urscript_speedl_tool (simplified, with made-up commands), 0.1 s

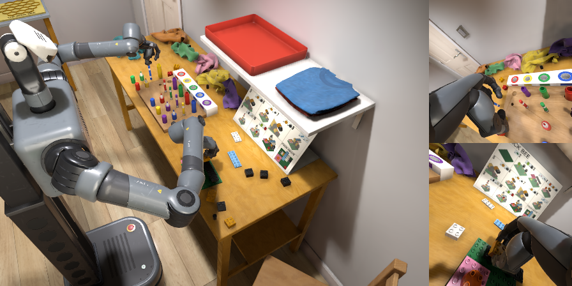R -34 972 858, -1 100 0, 92 1 40, 26, tips 17 26 123, 25 68 124, 6 68 124, -13 42 57. L -300 811 1325, -1 100 0, -32 -1 -95, 13, tips 17 -26 107, 26 -67 109, 6 -44 75, -13 -40 67. Base. Camera 1045, 0 72 69, 100 -1 0

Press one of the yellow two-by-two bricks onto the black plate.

right: speedl(in_tool([0.002, -0.006, 0.009, 0.00, 0.00, 0.00]), a=5)
right: rq_move(225)
right: set_thumb([0.000, 0.000, 0.000])
right: set_index([0.000, 0.000, 0.000])
right: set_middle([0.000, 0.000, 0.000])
right: set_ring([0.000, 0.000, 0.000])
left: speedl(in_tool([0.008, 0.001, 0.001, 0.00, 0.00, 0.00]), a=5)
left: rq_move(222)
left: set_thumb([0.000, 0.000, 0.000])
left: set_index([0.000, 0.000, 0.000])
left: set_middle([0.000, 0.000, 0.000])
left: set_ring([0.000, 0.000, 0.000])
set_base([0.000, 0.000, 0.00])
